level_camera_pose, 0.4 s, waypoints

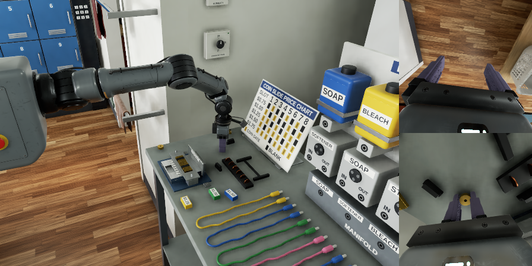R 96 769 1173, 0 100 0, -8 0 -100, 24. L -870 752 1265, 0 100 0, -93 0 -37, 94. Base. Camera 786, 0 51 86, 100 1 0
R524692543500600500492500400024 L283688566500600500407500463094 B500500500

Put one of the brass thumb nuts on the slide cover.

R524691543500600500492500400000
